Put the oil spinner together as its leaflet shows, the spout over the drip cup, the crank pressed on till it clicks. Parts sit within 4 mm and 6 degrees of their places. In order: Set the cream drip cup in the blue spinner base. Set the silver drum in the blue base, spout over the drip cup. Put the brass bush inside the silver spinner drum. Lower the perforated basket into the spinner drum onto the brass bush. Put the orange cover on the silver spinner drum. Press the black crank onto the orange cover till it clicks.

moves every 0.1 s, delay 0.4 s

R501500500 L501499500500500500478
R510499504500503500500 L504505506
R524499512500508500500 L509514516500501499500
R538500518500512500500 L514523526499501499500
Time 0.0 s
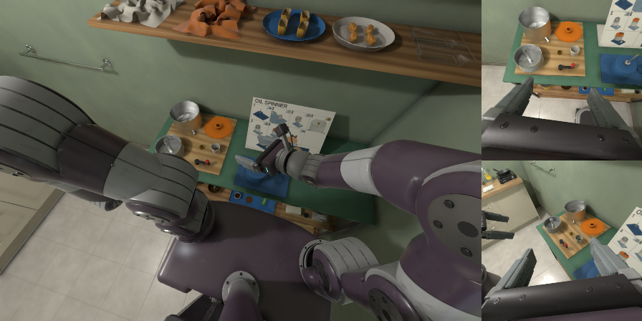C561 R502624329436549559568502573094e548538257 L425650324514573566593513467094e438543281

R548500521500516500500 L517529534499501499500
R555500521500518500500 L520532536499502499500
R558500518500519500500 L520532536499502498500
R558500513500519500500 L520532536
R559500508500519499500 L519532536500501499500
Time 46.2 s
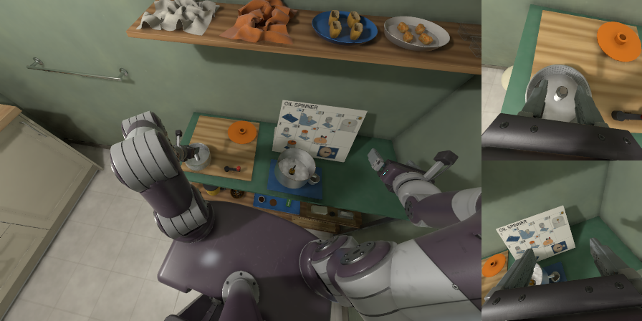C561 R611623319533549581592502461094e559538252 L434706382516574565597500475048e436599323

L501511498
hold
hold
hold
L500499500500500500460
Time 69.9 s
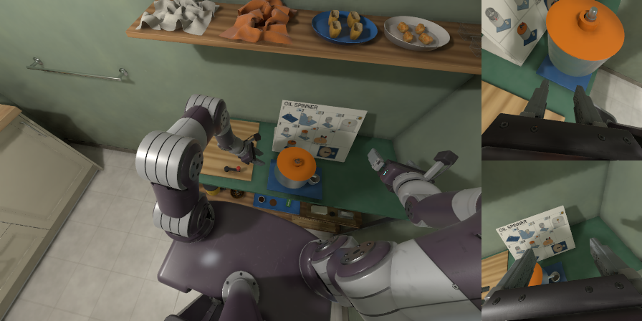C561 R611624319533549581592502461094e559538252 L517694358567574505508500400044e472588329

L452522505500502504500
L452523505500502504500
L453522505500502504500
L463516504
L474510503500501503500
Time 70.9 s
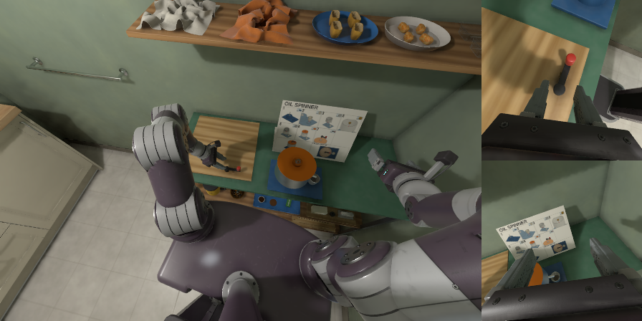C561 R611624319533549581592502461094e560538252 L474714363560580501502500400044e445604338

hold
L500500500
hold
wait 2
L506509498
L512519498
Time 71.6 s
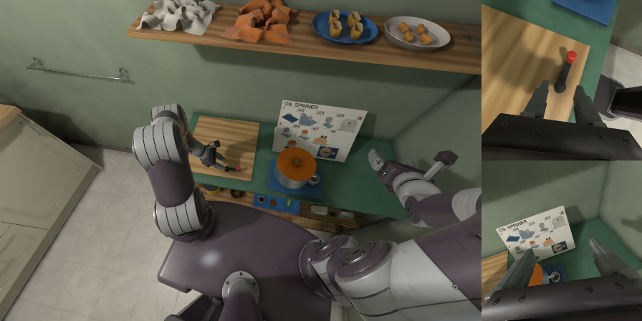C561 R611624319533549581592502461094e559538252 L474715363559581501502500400044e445604338

L512524499
L508525500501500500500
L504523499
L501517498
L499509499
L499502499
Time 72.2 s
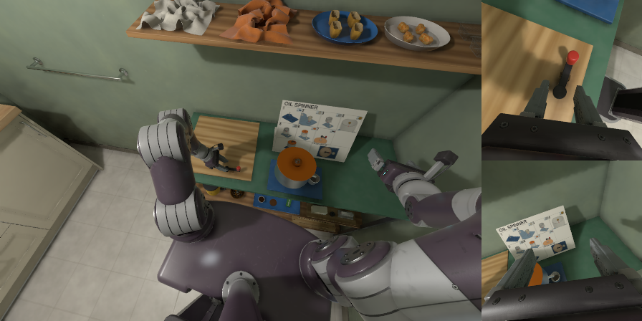C561 R611624319533549581592502461094e559538252 L478723363559581500501500400044e448614340

hold
hold
L500499499500500500460
L500499499500500500460
L500499499500500500473
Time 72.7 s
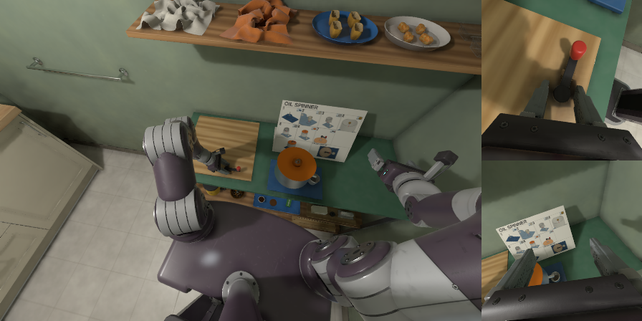C561 R611624319533549581592502461094e559538252 L478729363559581501501500400044e448618340

hold
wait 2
L500486500
L502472500
L511462498
L520458496
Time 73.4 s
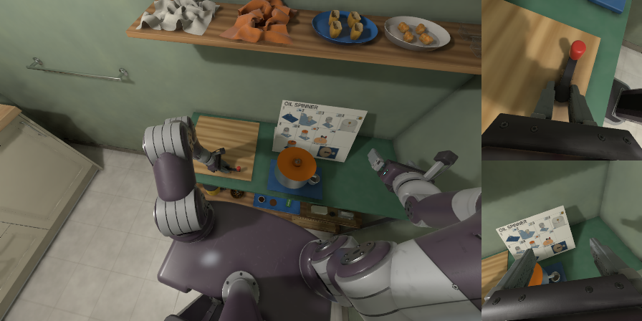C561 R611624319533549581592502461094e559538252 L478729363559581501501500400026e448618340

L529458494
L534460494499502499500
L537461494
L539464494
L541466494500501499500
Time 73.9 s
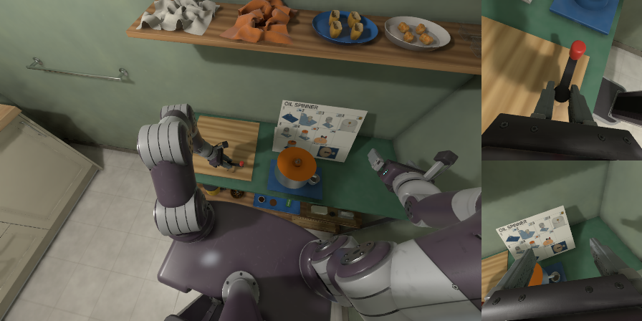C561 R611624319533549581592502461094e559538252 L486711362558581502502501400026e454600337

L542468493
L543469493500501499500
L544471493500502499500
L544473493
L545475492
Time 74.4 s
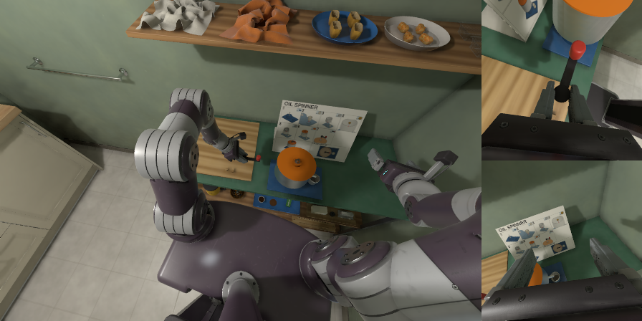C561 R611624319533549581592502461094e559538252 L507692359559581501500501400026e468583331

L548477493
L549480493500501500500
L550484492
L550489492500501499500
L550495493500501499500
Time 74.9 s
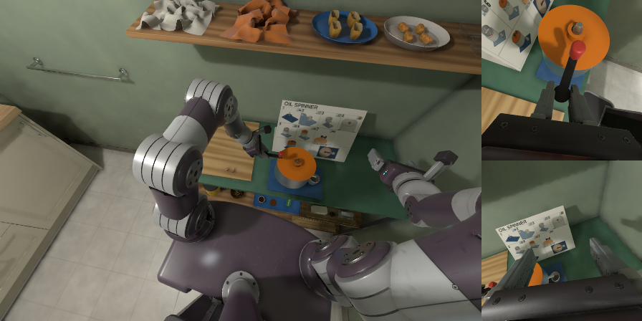C561 R611624319533549581592502461094e559538252 L531678356559581500499501400026e482573324

L547501493500501499500
L537505494
L524506495
L512503497
hold
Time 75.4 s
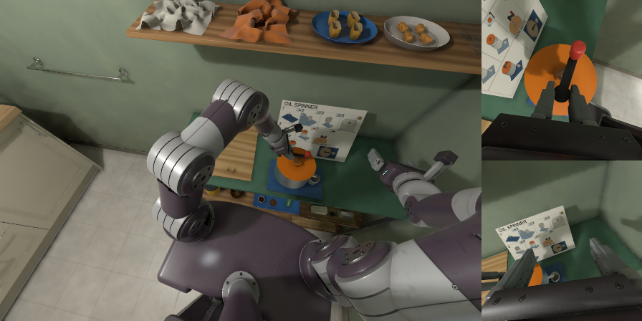C561 R611624319533549581592502461094e559538252 L558674352558581498497500400026e497574321

hold
hold
hold
hold
hold
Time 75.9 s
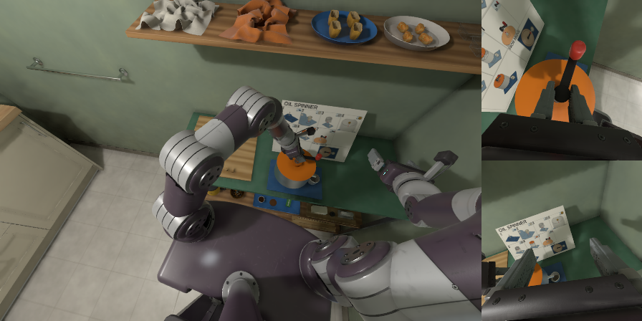C561 R611624319533549581592502461094e559538252 L565676351559581499497501400026e501577320

L498499500
hold
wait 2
L499501499
L498503499500501500500
L498504500
